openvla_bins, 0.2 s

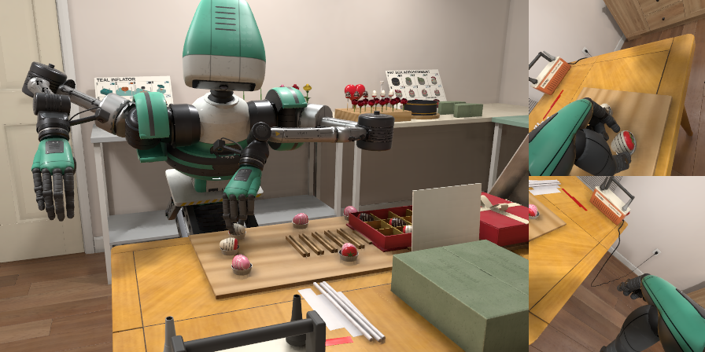R -406 59 978, 1 97 26, 34 24 -91, 96, tips 15 -12 123, 21 106 124, 4 106 125, -13 107 122, -28 104 102. L -66 115 1117, 1 97 25, 39 -24 89, 20, tips 15 -23 124, 15 -71 126, 6 -43 74, -10 -40 66, -22 -39 60. Base. Camera 435, -1 -97 -25

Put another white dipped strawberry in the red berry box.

128 128 128 128 128 128 255 128 128 128 128 128 128 128 128 128 128 128 128 128 128 128 128 128 128 128 129 127 53 128 128 128 128 128 128 128 128 128 128 128 128 128 128 128 128 128 128
